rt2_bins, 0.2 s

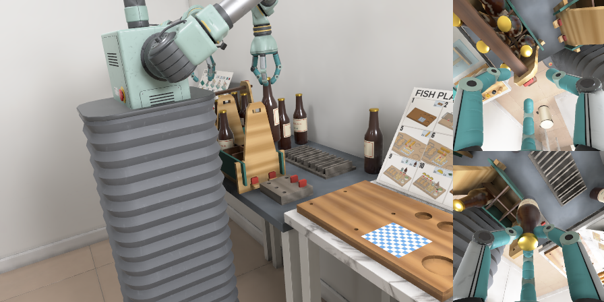R 417 -38 347, 1 0 -100, 33 -94 1, 21, tips 0 -19 145, 15 9 145, -17 9 146. L 347 320 348, 0 -3 -100, 0 -100 3, 63, tips 0 39 147, 34 -20 147, -34 -20 147. Base. Camera -257 -1132 538, 39 86 -31, 89 -44 -11

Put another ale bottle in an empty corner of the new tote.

0 92 127 134 128 128 128 244 128 128 128 128 128 128 128 128 128 128 128 128 128 128 128 143 128 128 128 128 128 128 128 128 128 128 128 128
